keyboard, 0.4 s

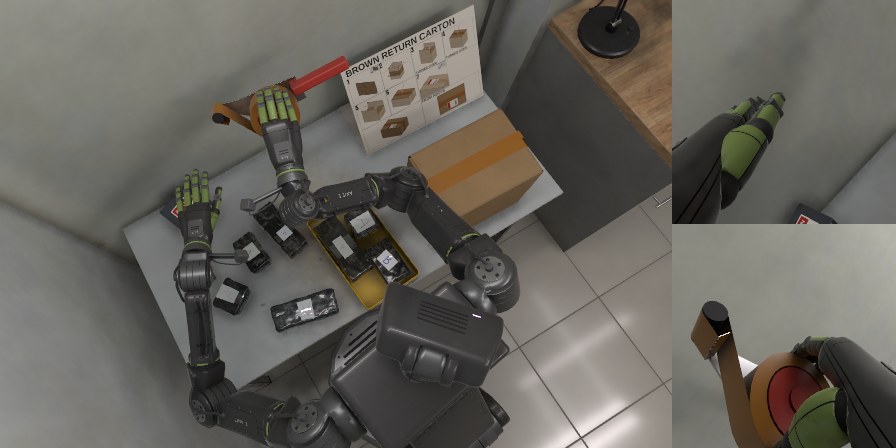R -204 1003 539, -21 53 82, -12 -85 51, 96, tips 15 -4 125, 21 111 120, 3 113 122, -13 110 120, -28 108 100. L -384 1198 391, -7 89 45, 15 46 -88, 29, tips 55 -104 74, 27 -143 97, 4 -153 102, -17 -144 98, -40 -123 85. Base. Camera 1482, -6 96 28, 100 6 0

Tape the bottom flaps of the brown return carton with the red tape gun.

R> x10 ring 0 -1 1 B 36 33 2.2
